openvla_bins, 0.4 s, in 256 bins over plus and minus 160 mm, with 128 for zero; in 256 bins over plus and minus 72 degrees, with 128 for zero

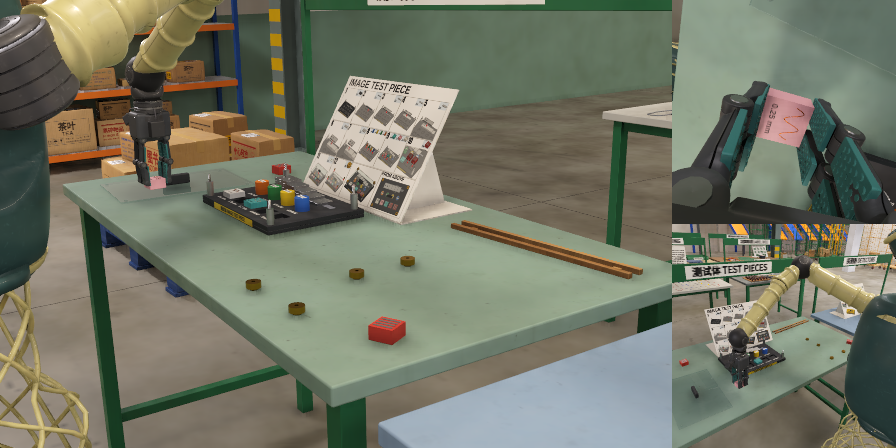R -418 -112 1871, 2 96 28, 83 -17 53, 37. Base. Camera 466, -3 -96 -27

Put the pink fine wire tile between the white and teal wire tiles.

131 117 124 128 128 128 62 128 128 128
